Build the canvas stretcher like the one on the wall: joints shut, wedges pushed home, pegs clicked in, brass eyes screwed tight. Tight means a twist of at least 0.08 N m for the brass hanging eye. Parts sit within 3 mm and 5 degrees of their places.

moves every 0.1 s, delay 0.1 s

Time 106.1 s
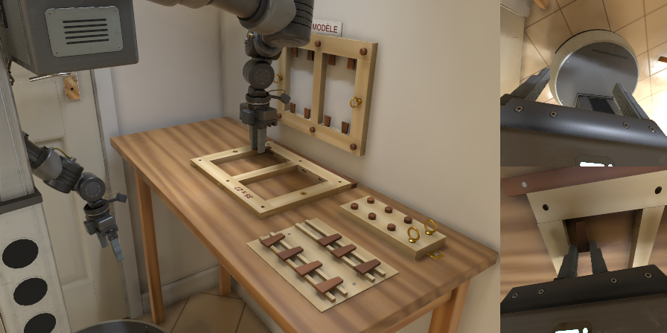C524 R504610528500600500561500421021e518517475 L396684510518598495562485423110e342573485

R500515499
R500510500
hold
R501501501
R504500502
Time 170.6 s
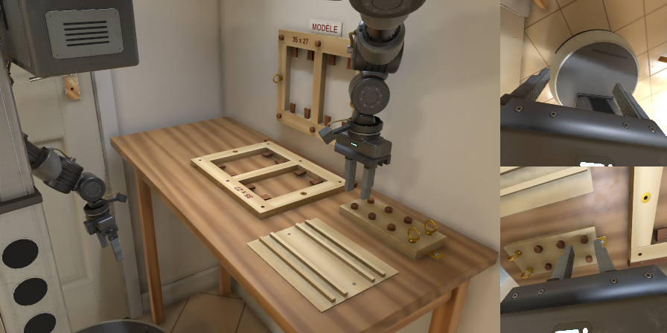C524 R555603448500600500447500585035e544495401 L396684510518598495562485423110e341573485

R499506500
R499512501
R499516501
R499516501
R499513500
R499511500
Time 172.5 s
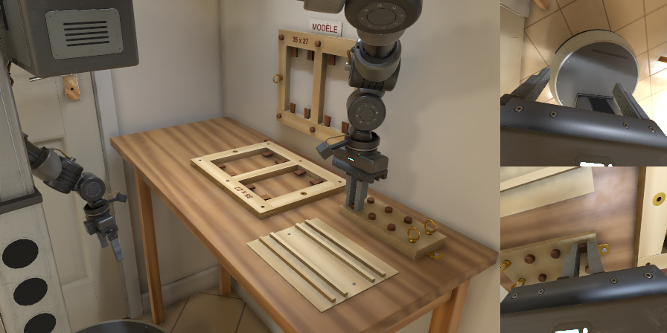C524 R555611448500600500447500585014e544500404 L396684510518598495562485423110e341573485

R488476506
R475477512
R460484520e502491512
R449490527
R442496529
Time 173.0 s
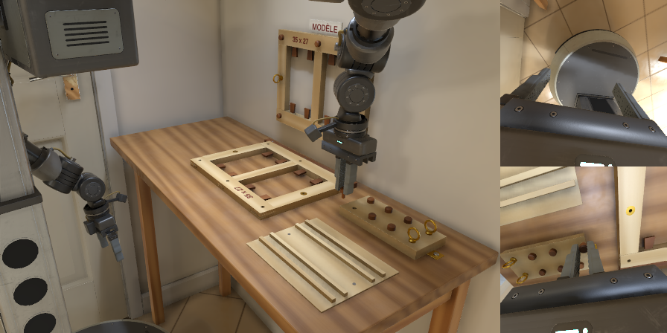C524 R544601453500600500447500585014e544495406 L396684510518598495562485423110e341573485

R442497530
R442499529
R441499530
R442501529e494510553
R442503530e490511558
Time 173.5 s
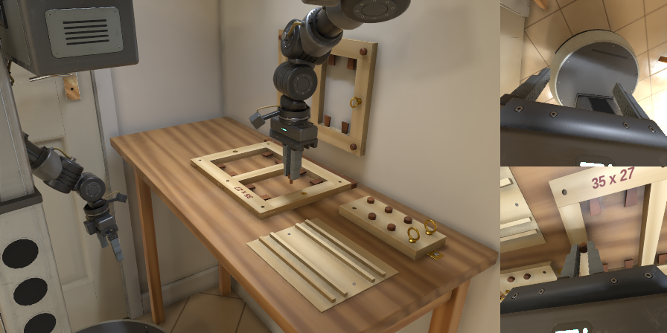C524 R516600468500600500447500585014e543500427 L396684510518598495562485423110e341573485

R442504530e485513561
R445505528e481515559
R452504524e480514551
R461504519e482511541
R473505513e486510527
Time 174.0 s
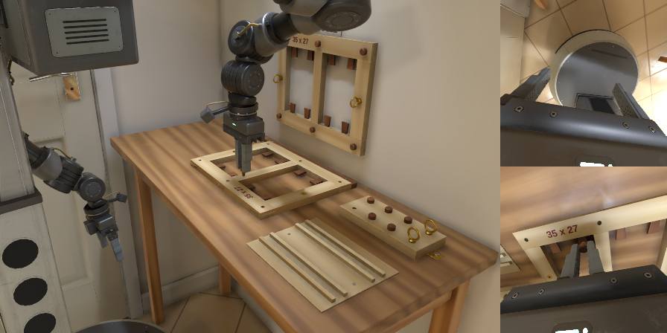C524 R491602481500600500447500585014e535506453 L396684510518598495562485423110e342573485

R484506507e491507516
R494504503
R498502501
hold
hold
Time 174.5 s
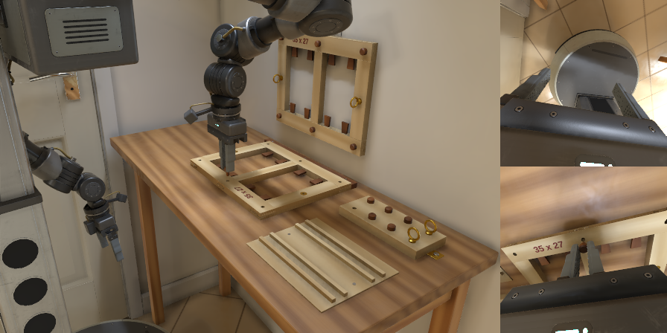C524 R485604484500600500447500585014e532508458 L396684510518598495562485423110e342573485

R500504500
R500508499
R500510499
R500507500
R500506500
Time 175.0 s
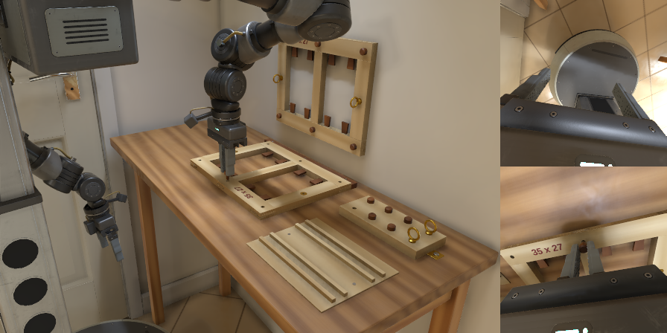C524 R485607484500600500447500585014e532510457 L396684510518598495562485423110e342573485

R500506500
R500507500
R500507500
R500508500
R500509500
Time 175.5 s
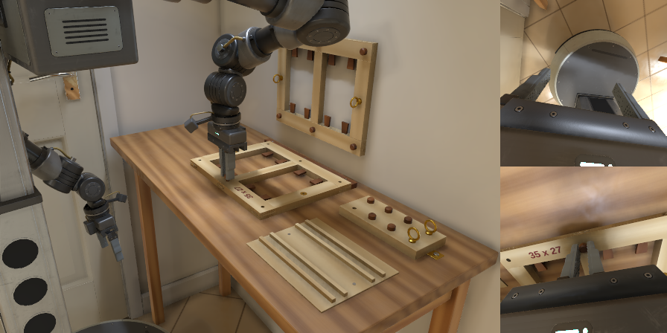C524 R485610484500600500447500585014e531513457 L396684510518598495562485423110e342573485

R500508500
R500508500
hold
hold
hold
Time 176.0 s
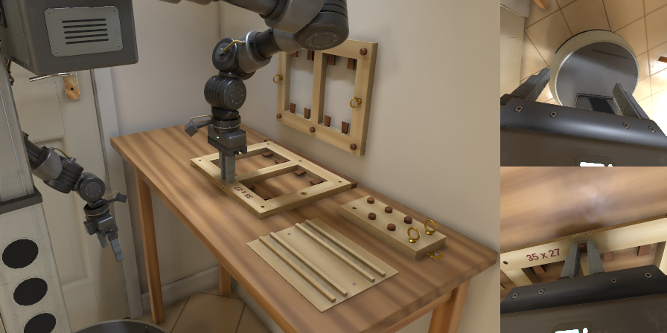C524 R485611484500600500447500585014e531514457 L396684510518598495562485423110e342573485

R500502500500500500517
R500501500500500500521
R500500500
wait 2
R500498500
R500490500
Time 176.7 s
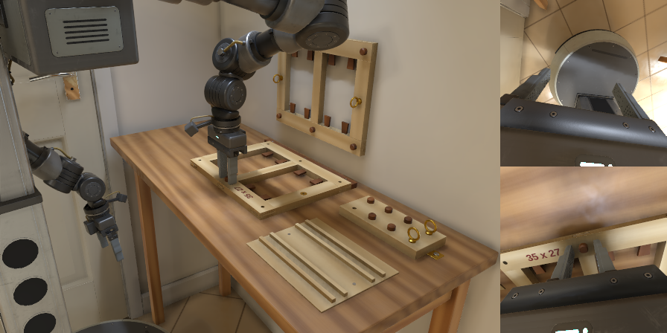C524 R485611484500600500447500585035e531514457 L396684510518598495562485423110e342573485

R503481499
R515477491
R530479482
R546486472e526477449
R556491467
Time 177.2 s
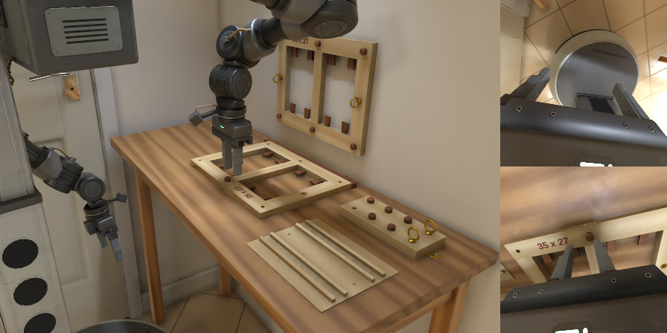C524 R492603480500600500447500585035e538505446 L396684510518598495562485423110e342573485

R560495464
R562496463
R561498463
R561499463e504486440
R561500463500500500500e500488448
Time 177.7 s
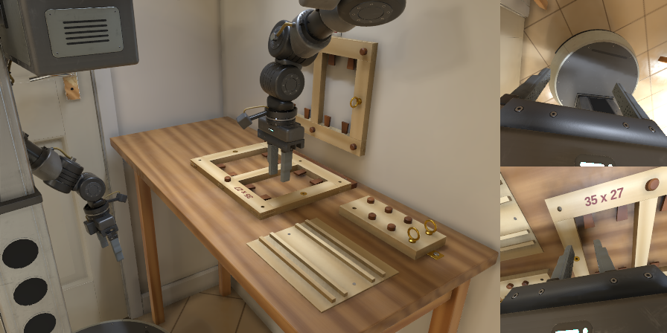C524 R521601462500600500447500585035e544498414 L396684510518598495562485423110e341573485

R561501464e498488453
R560503464
R559504465
R552504469
R544503474
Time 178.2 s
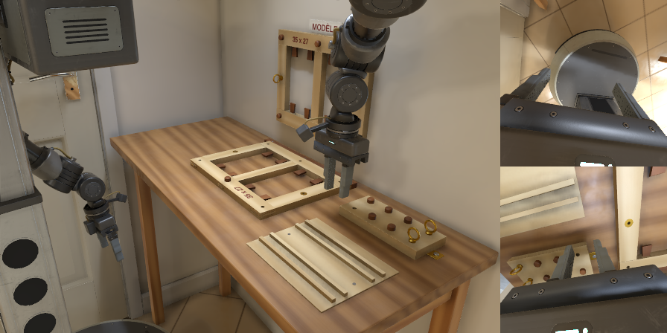C524 R549602445500600500447500585035e543495396 L396684510518598495562485423110e342573485

R532502482
R521501488
R510500494
hold
R500500500
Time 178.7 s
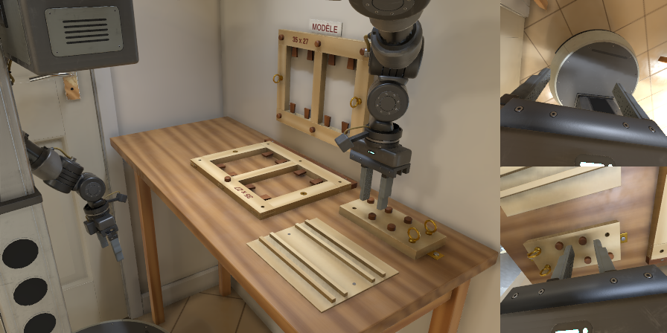C524 R561603437500600500447500585035e542495394 L396684510518598495562485423110e342573485

hold
hold
R500506501
R499511501
R500516500
R500515500
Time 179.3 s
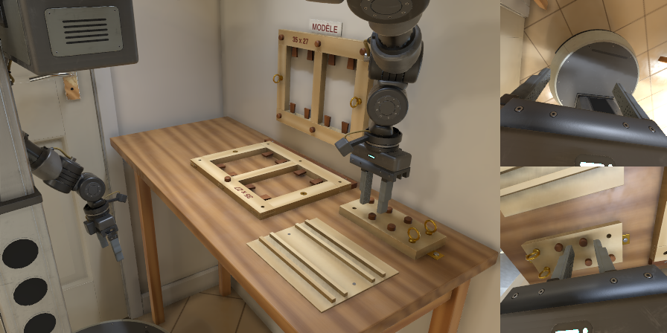C524 R561606438500600500447500585035e542497395 L396684510518598495562485423110e342573485

R500514500
R500510500
R500506500
hold
hold
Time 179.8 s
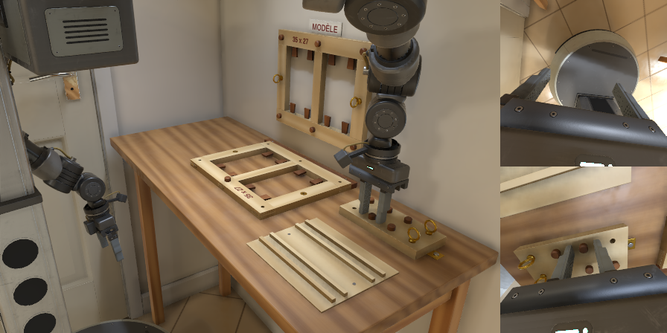C524 R561611438500600500447500585035e542500396 L396684510518598495562485423110e342573485

R500500500500500500465
hold
hold
hold
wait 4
R500490500
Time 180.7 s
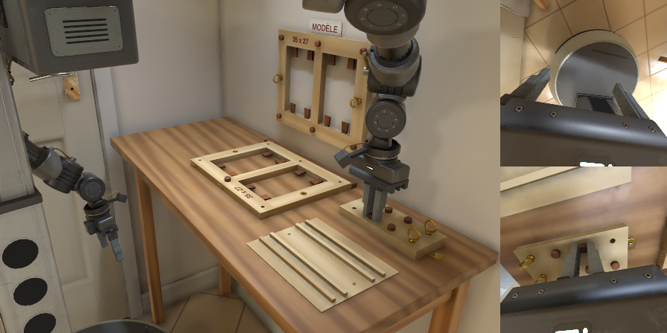C524 R561611438500600500447500585014e542500396 L396684510518598495562485423110e342573485

R497481501e501486496
R485475504
R469478507
R452484511
R440490514
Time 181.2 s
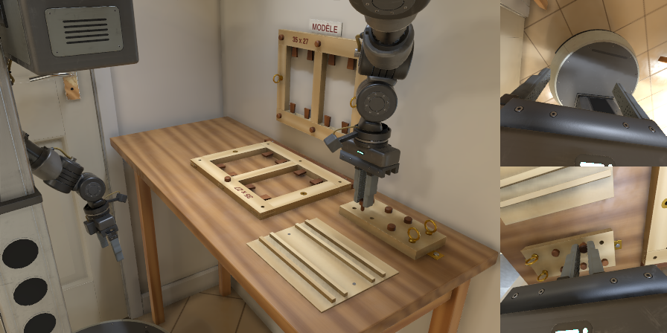C524 R551602440500600500447500585014e542494393 L396684510518598495562485423110e342573485

R434496515
R433499516e503507520
R433503516e504511528
R435505515e504514535
R443506513e503515537
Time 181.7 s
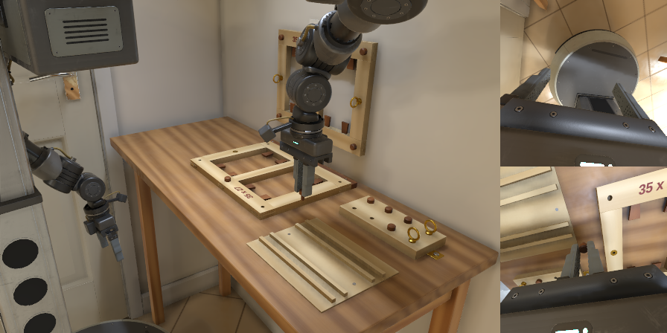C524 R520601447500600500447500585014e543498402 L396684510518598495562485423110e342573485

R452505511
R468506507
R481506504
R492505502
hold
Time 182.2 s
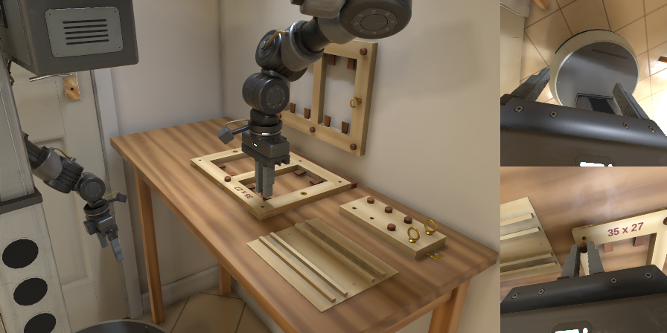C524 R505604451500600500447500585014e544504414 L396684510518598495562485423110e341573485

hold
hold
R500504500
R501508500
R501509500
R501507500
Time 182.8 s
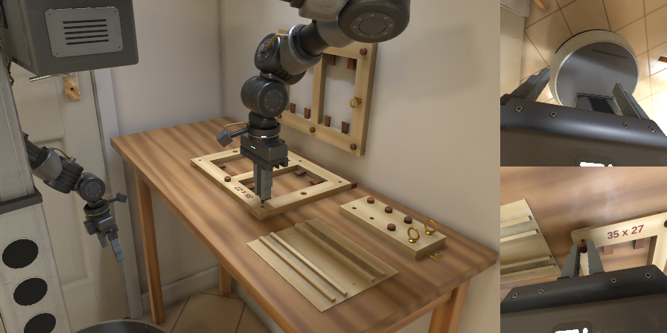C524 R505606451500600500447500585014e543505414 L396684510518598495562485423110e341573485

R499506500
R499506500
R500506501
R501506500
R501508500
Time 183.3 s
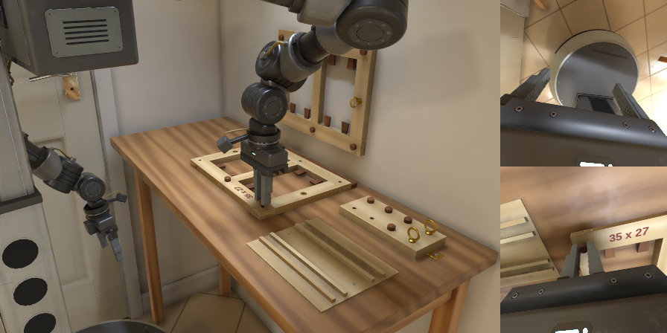C524 R505609451500600500447500585014e543507414 L396684510518598495562485423110e341573485

R501510500
R501509500
R501508500
R500508500
hold
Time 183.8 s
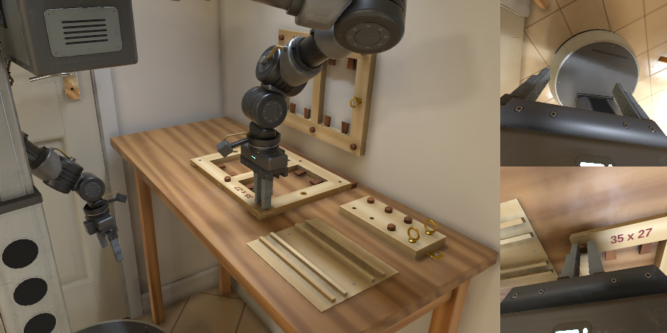C524 R505611451500600500447500585015e543509414 L396684510518598495562485423110e342573485

hold
R500505500
hold
R500504500
R500502500
R500499500
R500497500
hold
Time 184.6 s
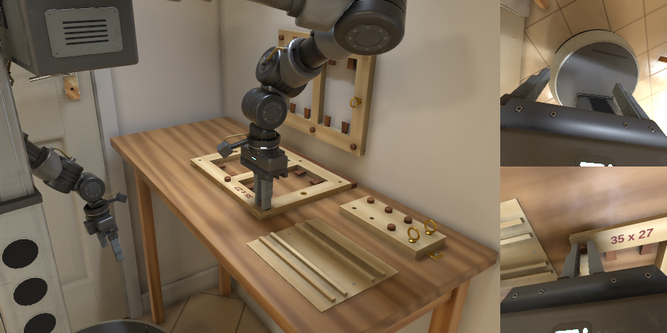C524 R505611451500600500447500585014e543509414 L396684510518598495562485423110e341573485

R500497500
hold
hold
hold
hold
R500502500500500500510
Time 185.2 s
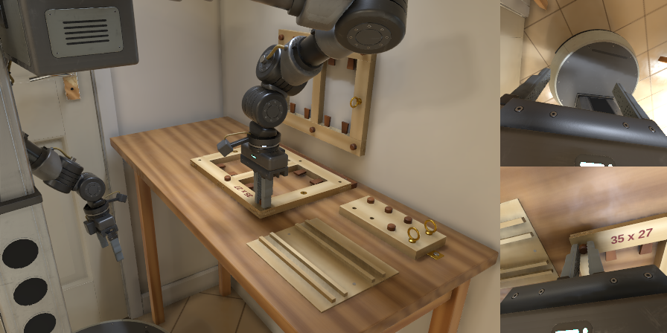C524 R505610451500600500447500585014e543508414 L396684510518598495562485423110e341573485

R500503500500500500508
R500503500
hold
hold
R500499500
R500495500
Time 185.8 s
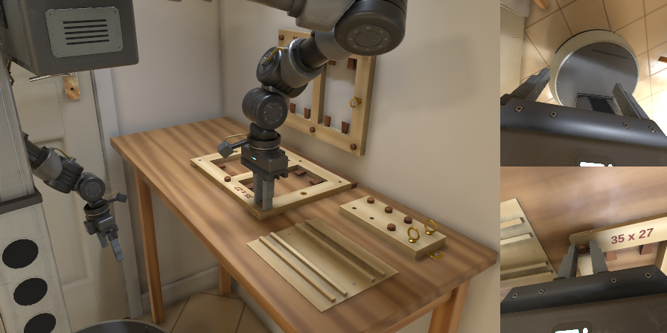C524 R505611451500600500447500585022e543509414 L396684510518598495562485423110e341573485

R500490500
R500486500
R500484500
R499485500
R500488500
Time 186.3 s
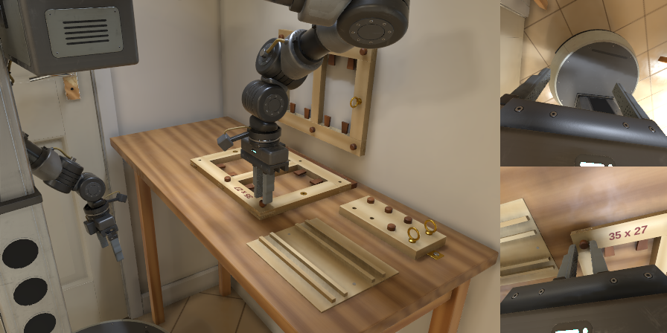C524 R506606451500600500447500585022e543505413 L396684510518598495562485423110e341573485

hold
R500498500
hold
R500500500500500500478
hold
hold
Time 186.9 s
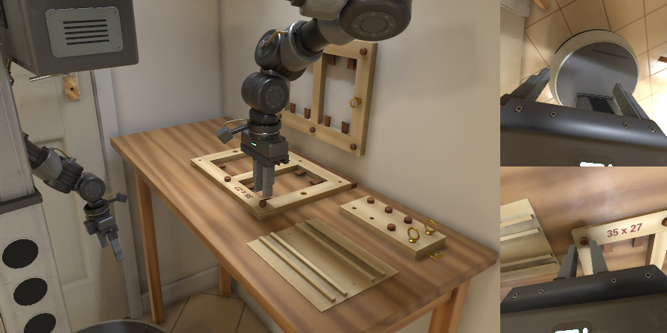C524 R505603451500600500447500585022e544504413 L396684510518598495562485423110e341573485

hold
hold
hold
R499501500
R499504500e500500503
R500507500
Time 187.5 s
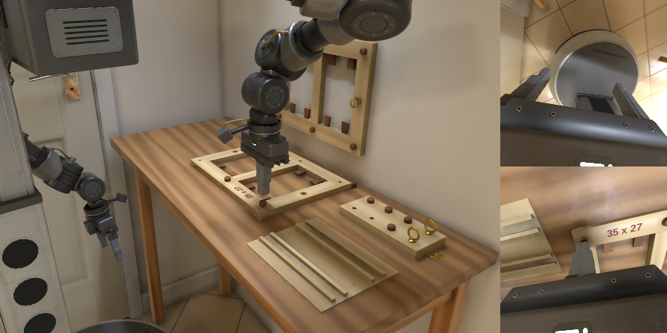C524 R505604451500600500447500585000e544504414 L396684510518598495562485423110e341573485

R500508500
R500508500
R500507500
R500505500
hold
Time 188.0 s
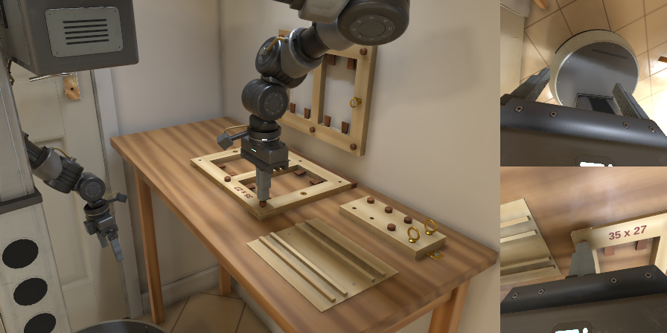C524 R505607451500600500447500585000e543506414 L396684510518598495562485423110e342573485

hold
hold
R500503501
R500507501
R500509500
R500510500
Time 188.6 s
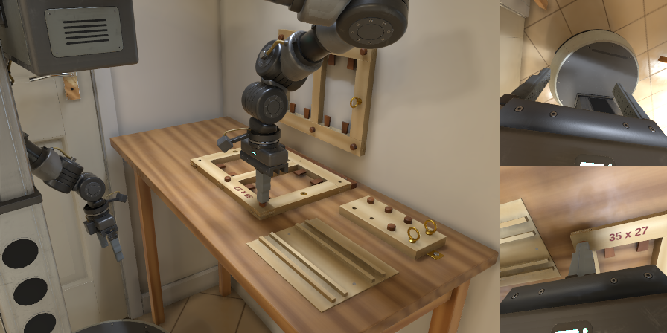C524 R505608451500600500447500585000e543507414 L396684510518598495562485423110e342573485

hold
hold
hold
R500497500
R501488500500500500535
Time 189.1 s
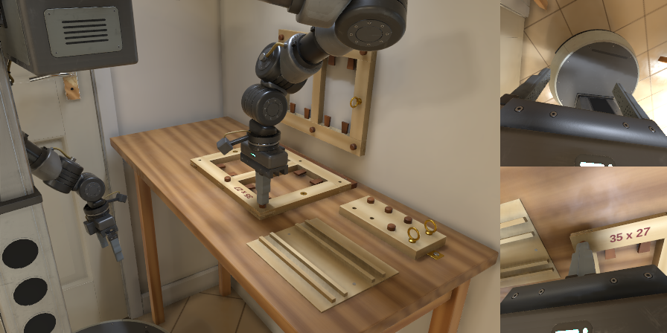C524 R505609451500600500447500585000e543507414 L396684510518598495562485423110e342573485

R507476498
R515470494
R533476487
R550488480
R562496476e495482449
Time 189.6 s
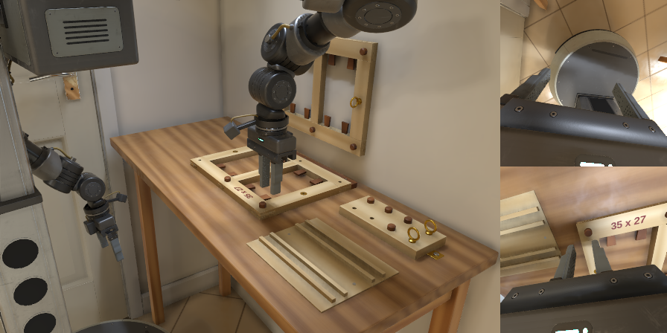C524 R513599448500600500447500585035e544498402 L396684510518598495562485423110e341573485

R565499476e493486459
R565501476e493490466
R563503477e494494475
R562505476e496497485
R561506477e498499493
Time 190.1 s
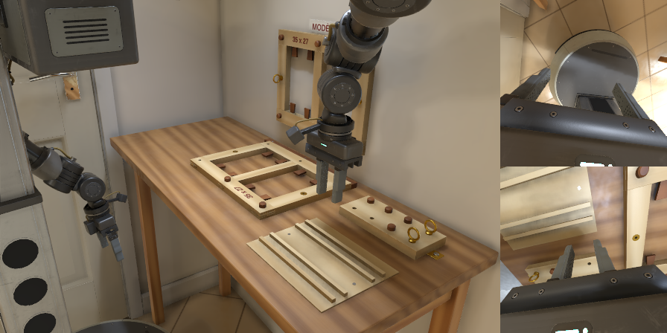C524 R544600436499600500447500585035e541493387 L396684510518598495562485423110e341573485

R555507479e499501498
R546506483e500501502
R531504489
R520503493
R510501497
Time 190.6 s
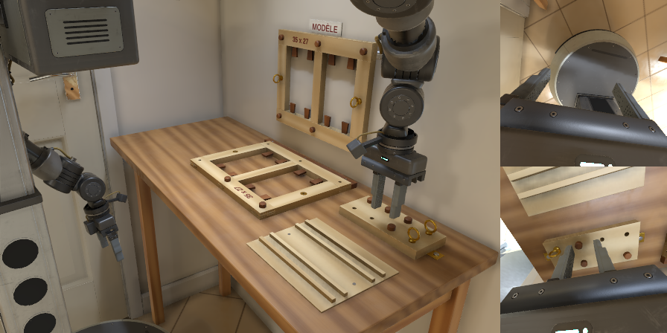C524 R566602428499600500447500585035e541494388 L396684510518598495562485423110e342573485

hold
hold
hold
hold
hold
R500506500
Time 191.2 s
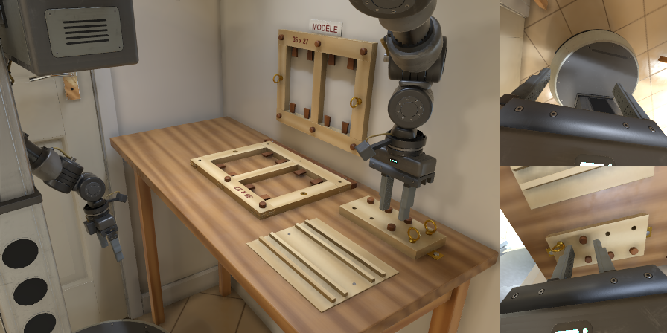C524 R568603427500600500447500585035e541494388 L396684510518598495562485423110e341573485

R500512500
R499516500
R499516500
R500514500
R500511500
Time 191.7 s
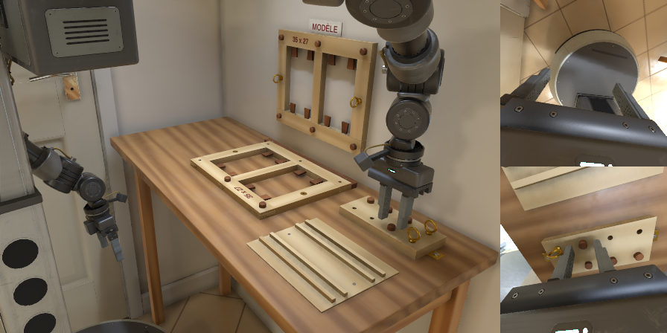C524 R568609427500600500447500585035e541498390 L396684510518598495562485423110e342573485

R500506501
hold
hold
R500499500500500500465
hold
hold
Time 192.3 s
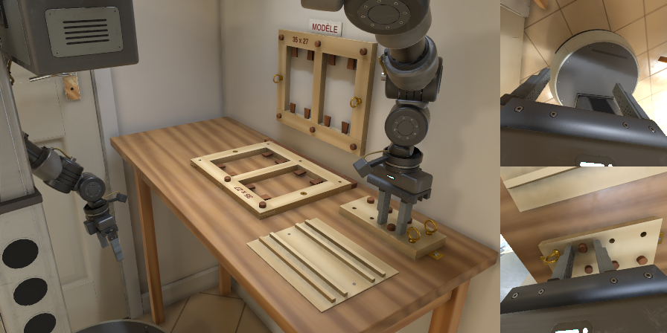C524 R568611427500600500447500585031e541499391 L396684510518598495562485423110e342573485

hold
R499500500
hold
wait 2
R500491500
R498481502
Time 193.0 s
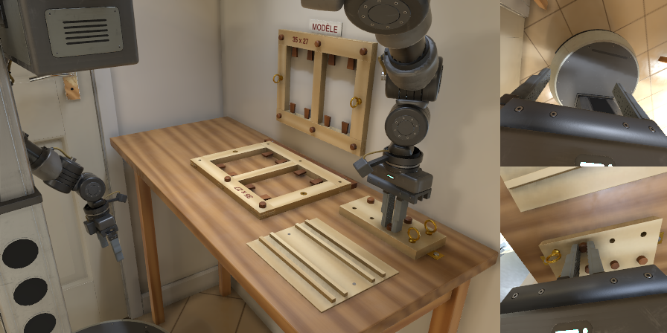C524 R568611427500600500447500585014e541498391 L396684510518598495562485423110e342573485

R488476510
R475478521
R462485533
R454492541e505497519
R448497545e507500529
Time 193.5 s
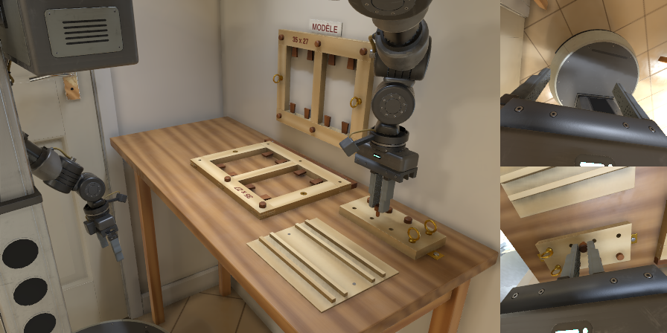C524 R558601436500600500447500585014e542494392 L396684510518598495562485423110e342573485

R447498545
R447498545
R447497545
R447498544
R447499545e500507556
